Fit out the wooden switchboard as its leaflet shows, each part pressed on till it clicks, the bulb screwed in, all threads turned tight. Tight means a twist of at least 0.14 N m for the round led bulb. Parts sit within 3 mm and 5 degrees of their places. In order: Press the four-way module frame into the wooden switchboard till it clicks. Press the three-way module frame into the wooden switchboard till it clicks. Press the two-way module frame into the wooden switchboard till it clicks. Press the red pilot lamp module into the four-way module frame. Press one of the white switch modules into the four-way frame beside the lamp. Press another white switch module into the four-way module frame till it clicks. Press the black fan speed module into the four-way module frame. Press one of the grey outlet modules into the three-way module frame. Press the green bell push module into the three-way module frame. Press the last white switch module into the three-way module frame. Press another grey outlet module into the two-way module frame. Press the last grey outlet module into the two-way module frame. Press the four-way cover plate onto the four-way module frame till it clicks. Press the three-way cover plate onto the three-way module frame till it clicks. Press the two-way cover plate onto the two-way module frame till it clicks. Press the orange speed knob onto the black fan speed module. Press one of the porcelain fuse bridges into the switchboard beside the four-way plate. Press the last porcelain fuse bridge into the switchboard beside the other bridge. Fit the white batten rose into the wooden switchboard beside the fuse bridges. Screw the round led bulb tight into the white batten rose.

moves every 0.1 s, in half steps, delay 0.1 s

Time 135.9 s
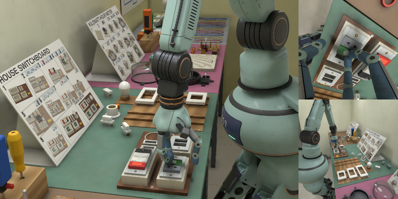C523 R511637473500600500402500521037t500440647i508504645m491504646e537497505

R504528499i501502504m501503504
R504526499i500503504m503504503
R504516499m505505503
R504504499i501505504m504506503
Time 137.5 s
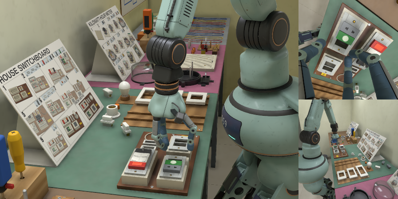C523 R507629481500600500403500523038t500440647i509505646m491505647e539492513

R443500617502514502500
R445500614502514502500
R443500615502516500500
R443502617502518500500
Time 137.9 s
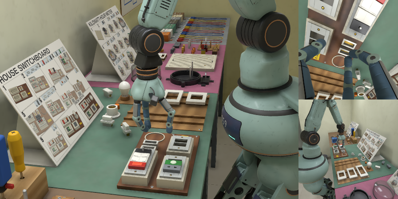C523 R495629506500600500405500532038t500440647i509505646m491505647e535491525

R445502616502518502500
R445500618502518502500
R449500618502518502500
R450500622502518502500
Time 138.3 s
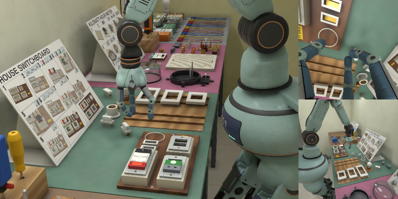C523 R484629527500600499410501543038t500440647i509505646m491505647e530493536

R450500622502518500500
R454502623502520500500
R456502622502520502500
R459500624502518502500
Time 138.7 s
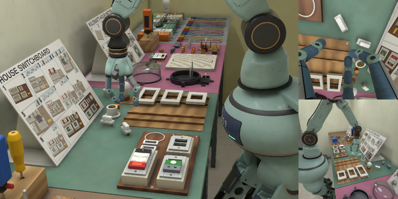C523 R472629556501600499418501557038t500440647i509505646m491505647e524497547

R461500624502518500500
R463500625502518500500
R463500623502518500500
R464500623502516502500
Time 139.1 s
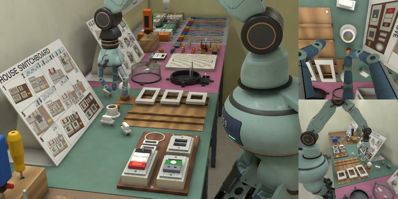C523 R462629583501600499426501567038t500440647i509505646m491505647e518504560

R466502623502514502500
R466504621502514502500
R465512615502512500500
R472530597502510500500
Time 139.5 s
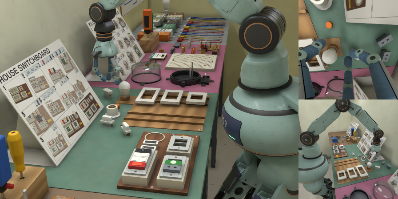C523 R454629610500600500434500576038t500440647i509505646m491505647e514514574

R481544569500508502500
R489546539
R494540513
R498524500
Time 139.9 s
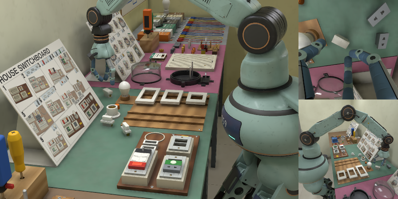C523 R450637626500600499439501579038t500440647i509505646m491505647e510528584

hold
hold
R500500500
R500502500
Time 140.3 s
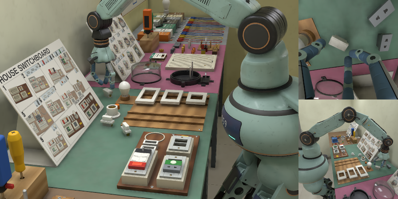C523 R449640626500600500439500579038t500440647i509505646m491505647e509529584

R497506496
R497512494502498500500
R497520496
R500524498
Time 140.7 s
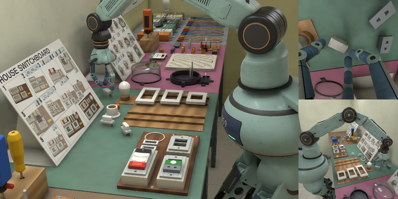C523 R449642625500600500438500579038t500440647i509505646m491505647e508530584

R500518500
R500512500
R502508498
R502506498
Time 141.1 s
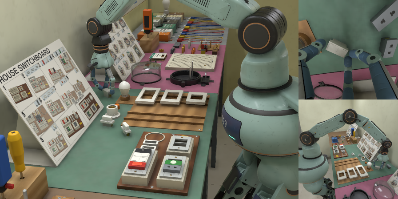C523 R449646625500600501438500579038t500440647i509505646m491505647e507532585

R502504498
hold
R500500500
hold
Rt500512500
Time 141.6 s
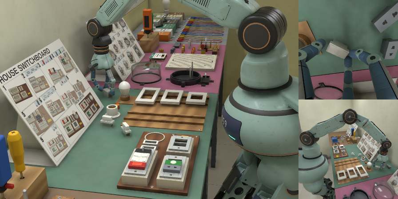C523 R449646625500600501438500579038t500440647i509505646m491505647e507532584

hold
hold
Rt500506499
Rt500508499i499498501m500499499
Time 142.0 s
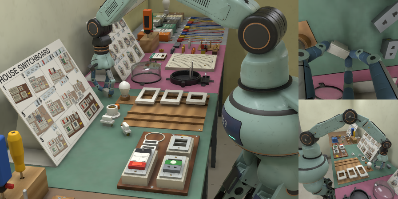C523 R449646625500600501438500579032t500449647i509506646m492506647e507532584

Rt500510498i499497501m500498498
Rt500511498i498495500m500496498
Rt500511498i498493499m500495498
Rt500511499i498491497m501493498
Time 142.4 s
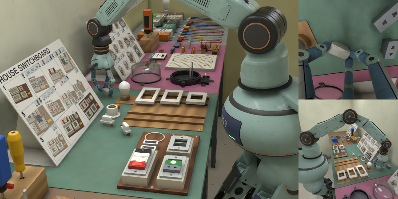C523 R449646625500600501438500579031t500451646i508507648m491507647e507532584

hold
hold
R502474498
R504448489
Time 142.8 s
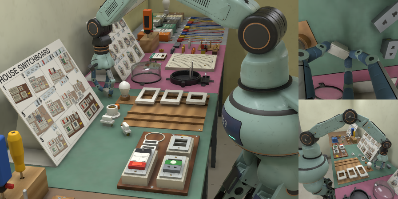C523 R449646625500600501438500579031t500451646i508506647m491506646e507532584

R516436458500494500500
R530442423500490500500
R538460399500488500500
R544482388500486500500
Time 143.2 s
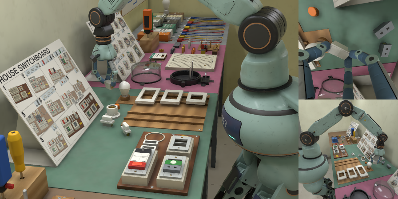C523 R454633614499600501435499576031t500450646i508506647m491506646e512519578

R545494383500484500500
R545496385498484500500
R545498383498484500500
R543498386498484500500
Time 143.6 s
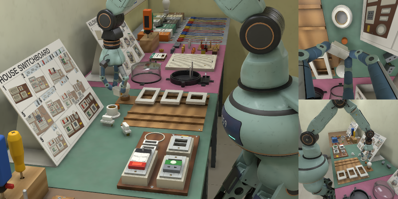C523 R464632588498600501426498567031t500450646i508506647m491506646e518506564

R543498386498482500500
R545498385500480500500
R545498383500480500500
R543498384498482500500
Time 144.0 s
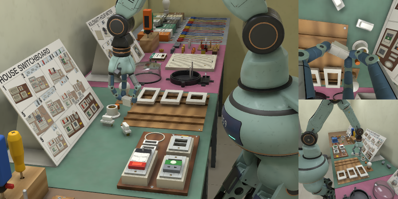C523 R474631563497600502417497556031t500450646i508506647m491506646e523498551

R543498386498482500500
R545496385498480500500
R547496383498480500500
R545498382498482502500
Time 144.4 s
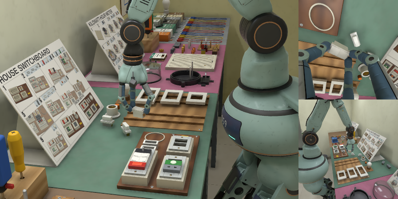C523 R484631538496600501410496543031t500450646i508506647m491506646e530493540

R543498384496482501500
R543498384496482501500
R545498383498484500500
R545498382498484500500
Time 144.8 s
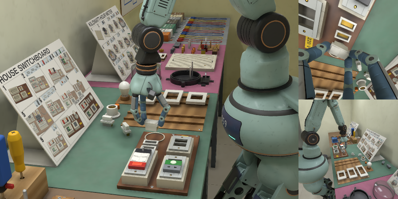C523 R495630513495600500405495531031t500450646i508506647m491506646e535490529

R543498386498486500500
R542498388498488500500
R538498399498490500500
R531500417498492498500
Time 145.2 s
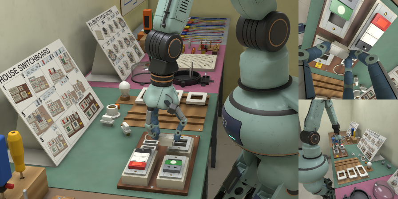C523 R504629489494600499402494521031t500450646i508506647m491506646e540490519

R520508445
R510512469
R504510487
R501504496498500500500
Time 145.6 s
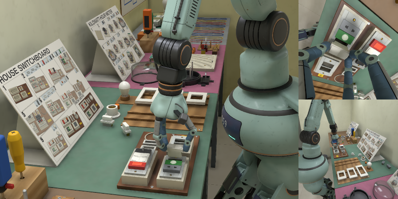C523 R509631479494600499402495519031t500450646i508506647m491506646e540492512

hold
hold
R498506502498498500500
R496512503496496499500
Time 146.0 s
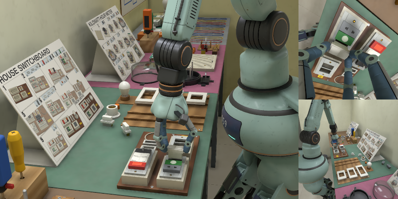C523 R509631479494600498402494519031t500450646i508506647m491506646e540492512

R496516501
R498514500
R500512500
R502508500
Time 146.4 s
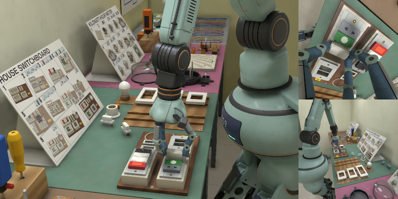C523 R508635479495600496402495517031t500450646i508506647m491506646e538494511

R500508500
R500508500
R500510500
R500512500
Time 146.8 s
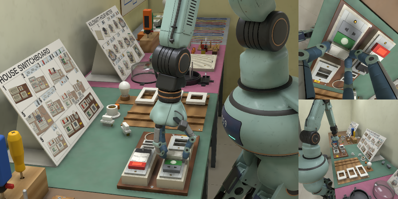C523 R508636479495600496402495517031t500450646i508506647m491506646e537495510

R500510500
R498508500
hold
hold
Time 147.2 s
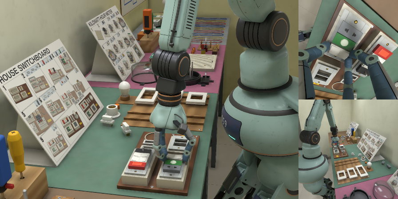C523 R508638479495600496402495517031t500450646i508506647m491506646e535496509

hold
Rt500485500i501499499m502499501
Rt500477498i502498498m502498501
Rt500474496i503498498m503498501
Rt500496499m502498499
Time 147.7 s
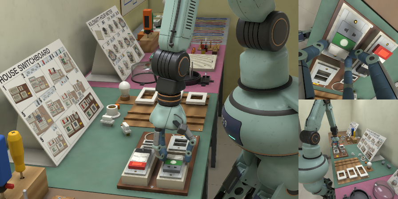C523 R508638479495600496402495517039t500438646i508505647m491505647e535497509

Rt500510501
Rt500513502i500498500m500499497
hold
hold
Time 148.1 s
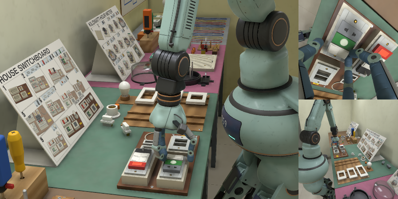C523 R508638479495600496402495517039t500437646i510505645m493505647e535497509

hold
Rt500502500i498501502m498500502
R498500500i497501502m498500503
R494500501i496500502m498500503
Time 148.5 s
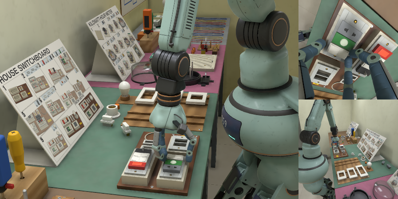C523 R508638479495600496402495517038t500440646i509505646m492505646e535497509

R492494502i498499500m500500501
R494486501t500499500i500499499m501500499
R498480500i502500498
R500480500i502500499
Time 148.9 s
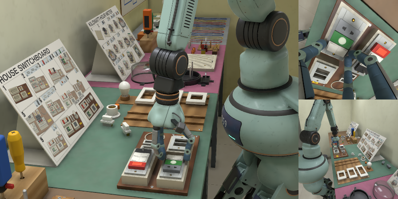C523 R507637479495600496402495517036t500441646i506505647m490505648e536496510

R504482499502500500500m501500499
R510488498502502498500
R520496496503504495500
R529500494505504493500
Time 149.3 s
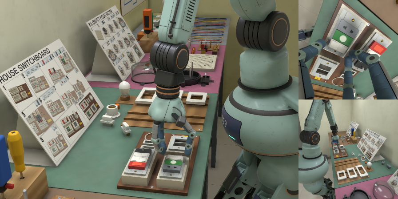C523 R508633479495600497402496518037t500440646i508505646m492505647e538494511

R529506494505504493500
R520512496503504495500
R512516498
R504514499
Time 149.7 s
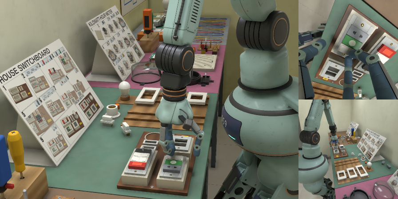C523 R513634478499600500402499521036t500440646i508505646m492505647e539494509

R500516500
R500518500
R502522500i501501501m499501501
R502528500i502502502m498502502
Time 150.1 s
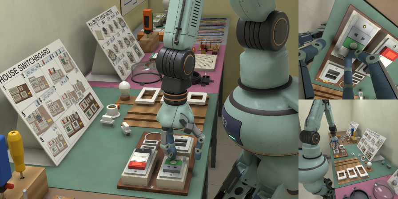C523 R514637478499600500402499521036t500440646i508504646m492504646e538495508

R502528500502500498500i502503503m497503503
Ri502504504m498505504
R504520501i501504504m500505504
R504510501i500504504m502505504
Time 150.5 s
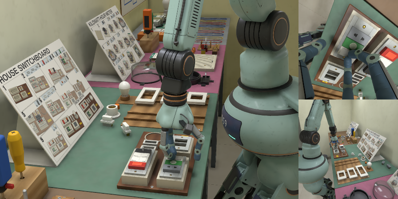C523 R513637478499600500402499521036t500440646i508504645m492504645e537496507

R502496502
R500484500
R498480500i501498498m497498498
R500486500i500497498m498497498
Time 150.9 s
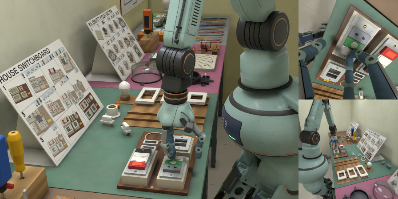C523 R514635478500600501402500521038t500440646i508507649m493508649e539495509

hold
hold
hold
R496478513500504500500
R492458534500510500500
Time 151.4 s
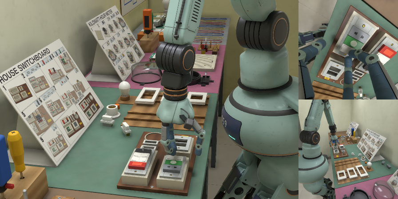C523 R514633478500600501402500521037t500440646i508505647m491505647e540494510

R483460570500530500500
R473478605500552500500
R468490620500568500500
R467498624500580500500
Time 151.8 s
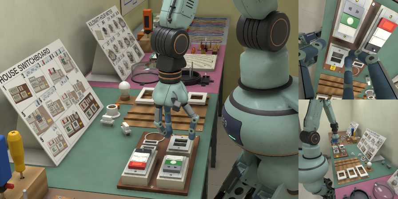C523 R510626492500600500409500542037t500440646i508505647m491505647e543488520

R469500624502586500500
R468500622502586500500
R470500620502588500500
R471502615502588500500
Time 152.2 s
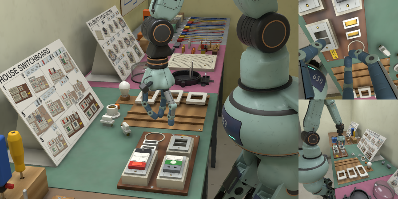C523 R503626519501600499451501587037t500440646i508505647m491505647e542486532

R471502614502588502500
R471502615502588502500
R470500618502590500500
R468500620502590500500
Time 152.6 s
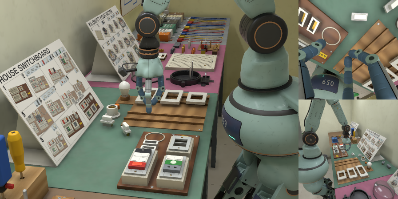C523 R496626543500600499514501599037t500440646i508505647m491505647e539487541

R466500623502586500500
R463502625502584500500
R457502624502576500500
R452500619502566500500
